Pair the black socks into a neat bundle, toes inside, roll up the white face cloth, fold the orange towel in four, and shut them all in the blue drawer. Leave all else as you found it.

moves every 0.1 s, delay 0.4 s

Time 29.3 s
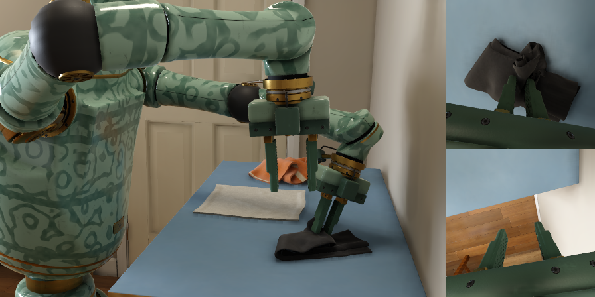C512 R525559433508600498598492481043e456505401 L548601500467594490589535529034e513541554

L497472498501503495500
L488476494502506491505
L481480494502508488500
L478483493502509487506
L476484492503509487500
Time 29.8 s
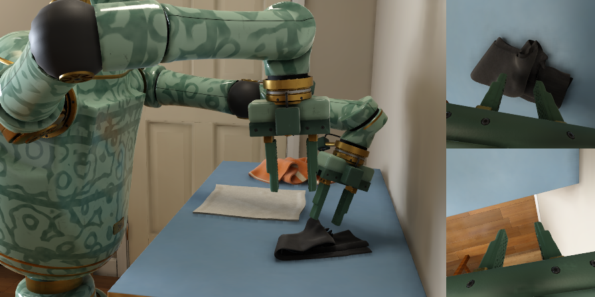C512 R526559433508600498598492481043e456505401 L549592500470595491591532527044e514538556

L475484491503509487506
L475483491503509487500
L477485492502508488500
L486491495501505493500
L495497499
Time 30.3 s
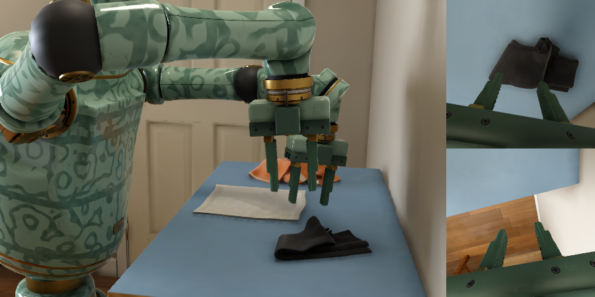C512 R525559433508600498598492481043e456505401 L537583496493600498599507513061e517530565

hold
hold
L499501500
L498515500500502499500
L497531501500503498500
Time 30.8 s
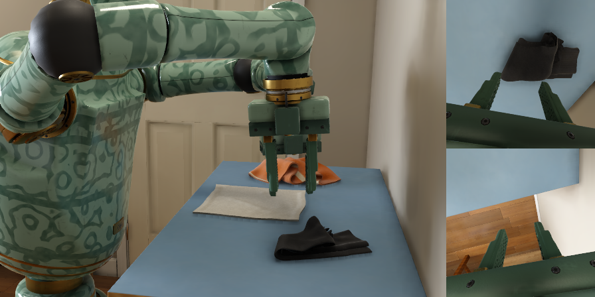C512 R526559433507600498598492481043e456505401 L531579494505600500600495505061e516525566

L496538501500504498500
L496537501500504497500
L496537501500504497500
L496536501500504498500
L498530501
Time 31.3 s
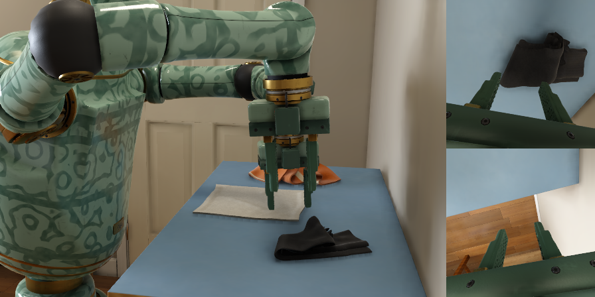C512 R526559433508600498598492481043e456505401 L530590494506600500600494501061e517533566

L499522501
L499513500500500499500
L499506500
L499505500
L499503501
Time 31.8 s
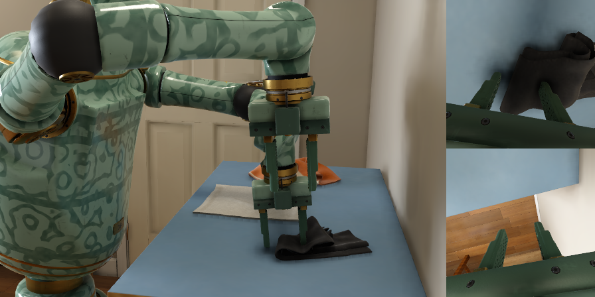C512 R525559433508600498598492481043e456505401 L529607494509600500599491496061e516544566

hold
L499502500
hold
hold
hold
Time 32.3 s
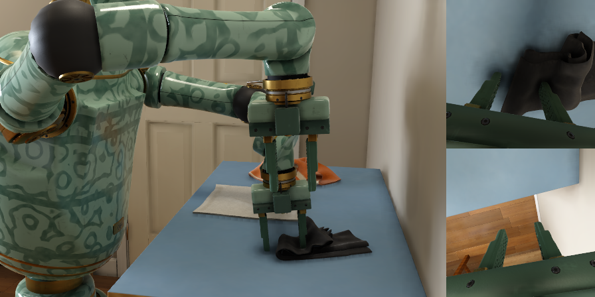C512 R525559433508600498598492481043e456505401 L529607494510599500599489496060e516544566

L500502500500500501485
L502502500
L503502500500500500474
L502502501
L502503501500500501490
L503503500500500501490
L503503500501500501490
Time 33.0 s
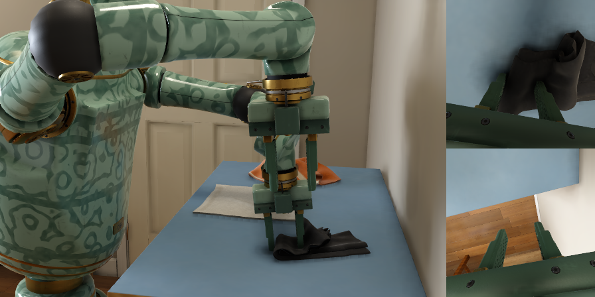C512 R525559433508600498598492481043e456505401 L530607494511599500599489496030e516544566

L504502501501500501490
L503502501500500501493
L502503501500500501494
L501503501500500500495
L501502501500499500495
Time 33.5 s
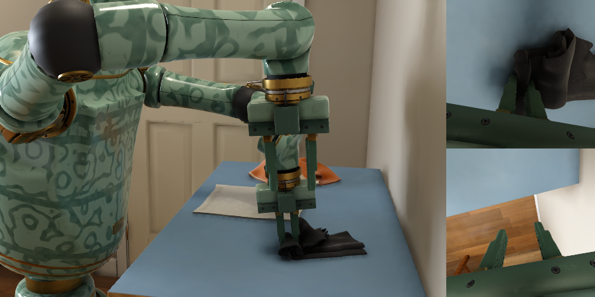C512 R525559433508600498598492481043e456505401 L531606494510599500599490496013e516544565

hold
hold
hold
hold
L489499501
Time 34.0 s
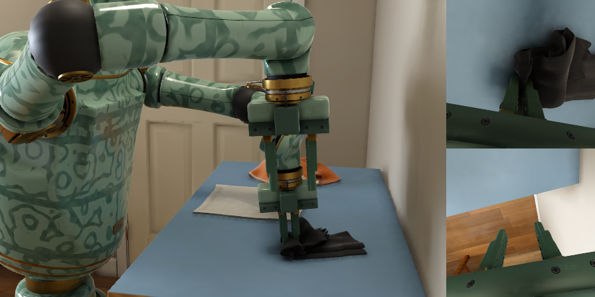C512 R525559433508600498598492481043e456505401 L532606494510599500599490497008e516544566

L476496501
L462496501501500502500
L454497500501500503500
L450498500500499504500
L449499500500499504500
L449499500500499504500
L449499499
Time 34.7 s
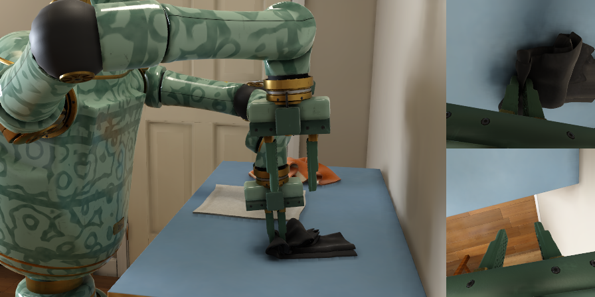C512 R525559433508600498598492481043e456505401 L520605494509600500600491497008e516541566

L449499499500499503500
L452498500501499504500
L466489500500499506500
L484480501500499508500
L504473502500498511500e504495514
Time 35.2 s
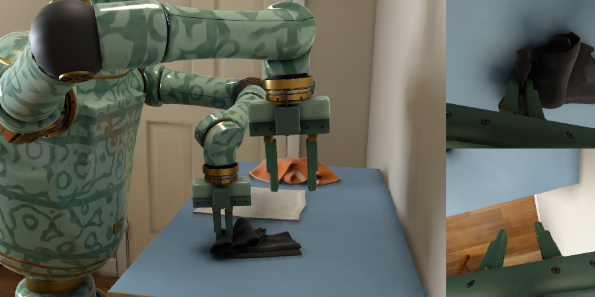C512 R525559433508600498598492481043e456505401 L493605494504600500600496498008e515538561

L519471503499497512500
L528475503499497513500
L533481503499498513500
L536490504499498512500
L536499505500497512500
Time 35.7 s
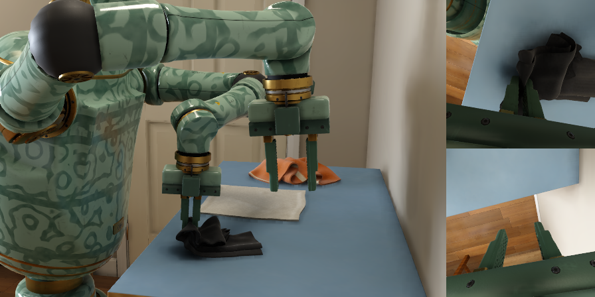C512 R525559433508600498598492481043e456505401 L484596495490599500599510502008e516535564

L533508505500497512500
L528514504499497510500
L521518503499498507500
L515519502500499505500
L512521502500499504500
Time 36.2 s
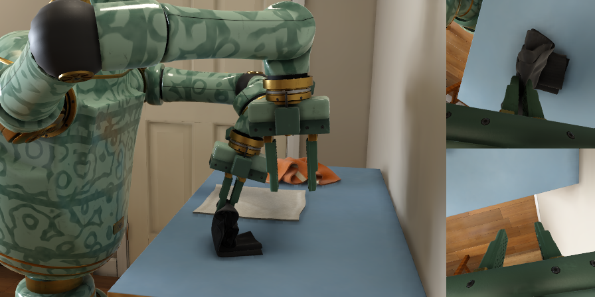C512 R525559433508600498598492481043e456505401 L502590497466594498594534506008e517538571

L509521502500499504500
L505513501
hold
L500500500500500500500
hold
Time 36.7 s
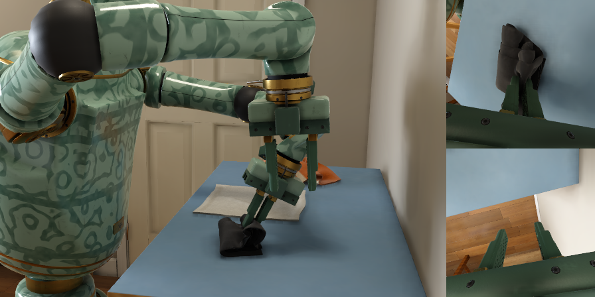C512 R525559433508600498598492481043e456505401 L512600498454589496589546509008e516547569

hold
L500499500500500500512
L501498500500500500532
L502497500
L503494501500500499504
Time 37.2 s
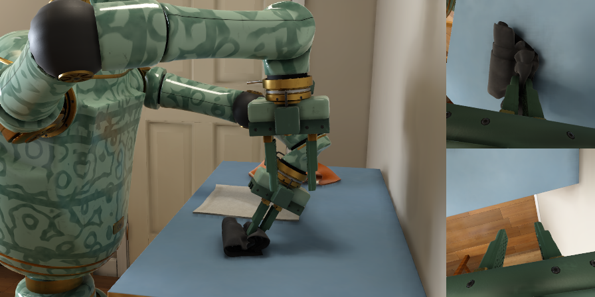C512 R525559433508600498598492481043e456505401 L513602498453588496588547509008e516547569

L504481501
L504467502500500499500
L500467504500502494500
L495474505500504488500
L492478506500504485500
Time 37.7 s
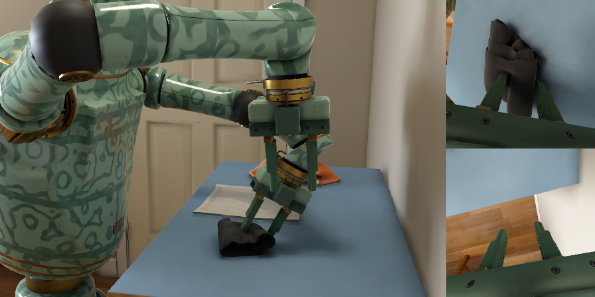C512 R525559433508600498598492481043e456505401 L514600498453588496588547509044e516545569

L490478507501505484500
L489477507501505484500
L489477506501505484500
L488477507501505484500
L488479506501505485500
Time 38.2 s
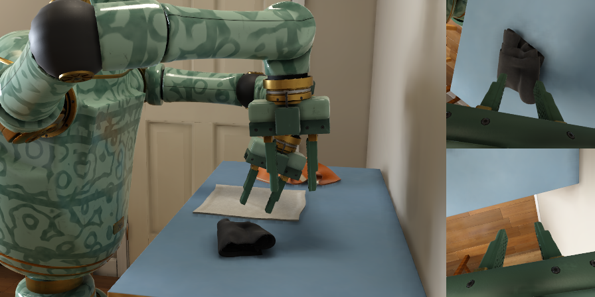C512 R525559433508600498598492481043e456505401 L513585501470596498595530504044e518532574

L493487504500503491500
hold
hold
L499499500
hold
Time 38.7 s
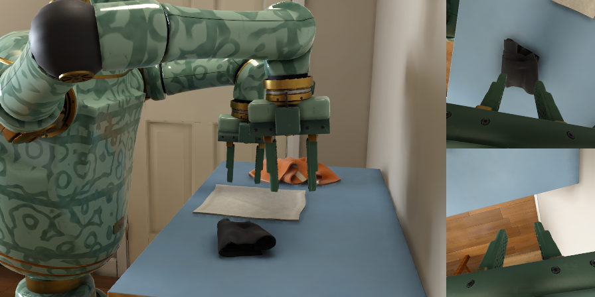C512 R525559433508600498598492481043e456505401 L507574504500600500600500495044e517519576

B498505500
B495514500
B492523500
B489532500
B487540500
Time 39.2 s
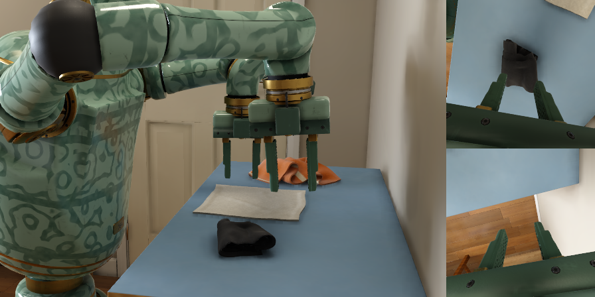C512 R525559433508600498598492481043e456505402 L507573504500600500600500495044e517519577

B484546499
B482550499
B482553500
B481555500
B481554500
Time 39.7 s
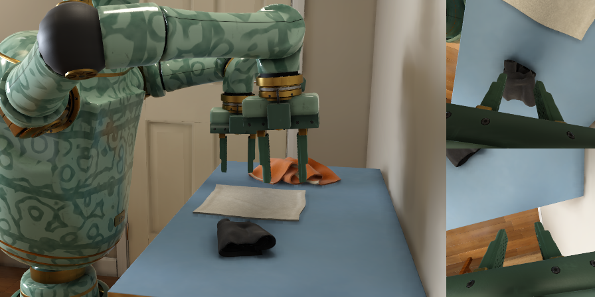C512 R523559450508600498598492481043e453505422 L505573521500600501600500495044e514519596

B482551500
B484547499
L500500499 B486541499
B488534500
B491525500
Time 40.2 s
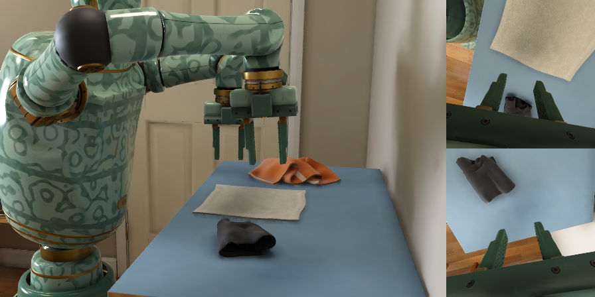C512 R518559481508600498598492481043e448505452 L500573552500600500600500495044e510519626

B495515500
B498506500
hold
hold
hold
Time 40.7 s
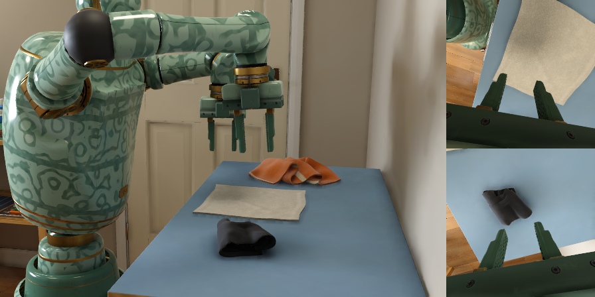C512 R515559500508600497598492481043e446505468 L497573571500600500600500495044e507519643

hold
hold
R501501503 L503500501
R510508517500500501500 L520502506500502500500
R519515533 L539505511500504500500
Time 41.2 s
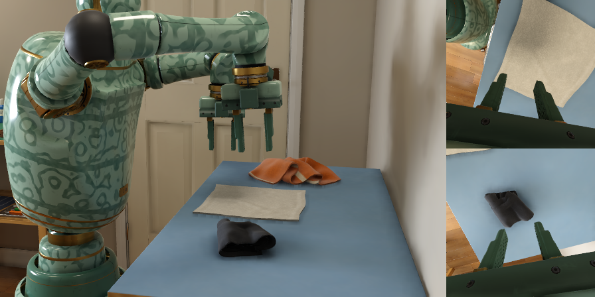C512 R515559500508600498598492481043e446505469 L497573572500600500600500495044e507519643

R525519541501501502500 L549506515500504500500
R525520542501501502500 L548506514500504500500
R523519541501501501500 L547506513500504499500
R523519541501501501500 L548506514500504499500
R524520541501500501500 L549506514500504499500
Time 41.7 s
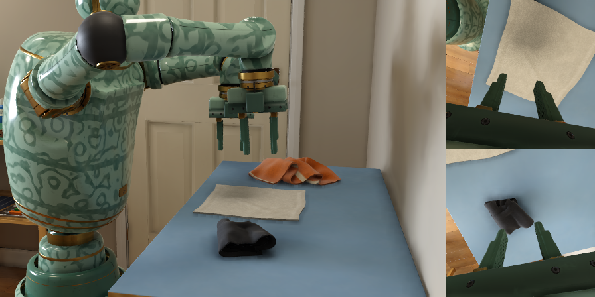C512 R521564510506600498598494481043e456507476 L509575574499600500600501491044e508523648

R525520542501500501500 L549505514500504499500
R525519541501501501500 L548505514500504499500
R522518538501501501500 L544505512500504499500
R513511524 L528503507500503499500
R505503509
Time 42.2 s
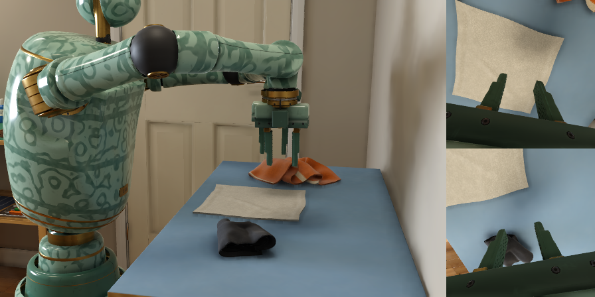C512 R534575532502600499598498479043e474513495 L535579581499600500599501483044e509530648

R500498500500500499500 L500499500
hold
hold
hold
L499498500
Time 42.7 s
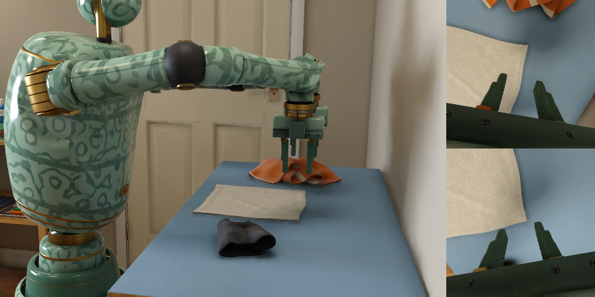C512 R542581545500600500598500478043e480517506 L550580585499600500598501478044e509532644

hold
hold
hold
R500512500500500501500 L499512500
R500533500500500502500 L500533500500500502500
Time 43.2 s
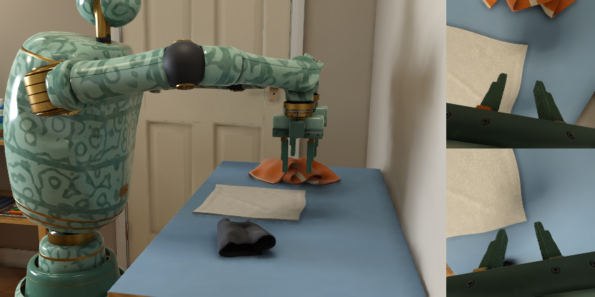C512 R542581545500600500598500478043e480517506 L550580585500600500598500479044e509532644

R501549500501500503500 L501549501500500503500
R501554500501500503500 L501553500501500503500
R500546500501500502500 L500545500501500502500
R499532500500500501500 L499532500
R499518500 L499519500
